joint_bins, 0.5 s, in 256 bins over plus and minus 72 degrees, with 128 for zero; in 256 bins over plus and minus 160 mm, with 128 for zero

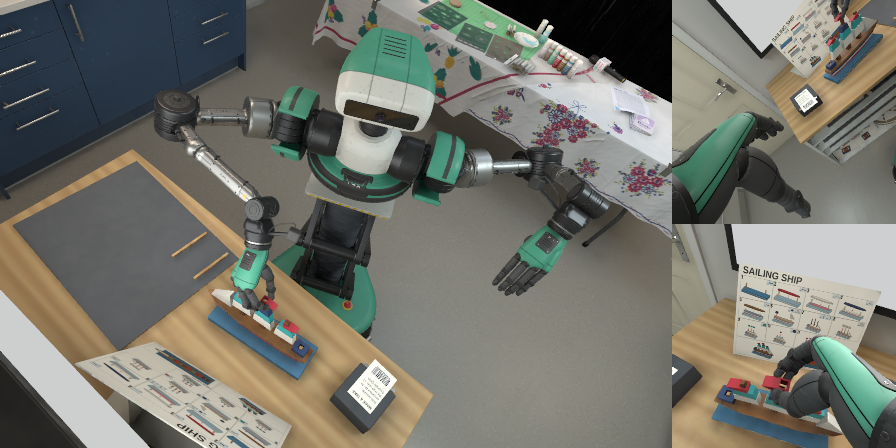R joints 120 59 -106 125 64 -62 105, 507 -114 238, 13 44 -89, 94 -35 -4, 12, tips 15 32 124, 24 59 125, 6 60 125, -10 43 56, -22 42 51. L joints 92 118 -50 120 124 -84 -18, 297 412 364, 0 0 -100, -87 49 1, 96, tips 15 12 123, 21 -106 124, 4 -106 125, -13 -107 122, -28 -104 102. Torso joints 244. Base. Camera 894 -8 1146, -59 -1 -81, -25 95 17

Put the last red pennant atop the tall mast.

126 128 127 128 125 129 129 0 128 128 128 128 128 128 128 128 128 128 128 128 128 128 128 128 128 128 128 128 128 128 255 128 128 128 128 128 128 128 128 128 128 128 128 128 128 128 128 128 128 128
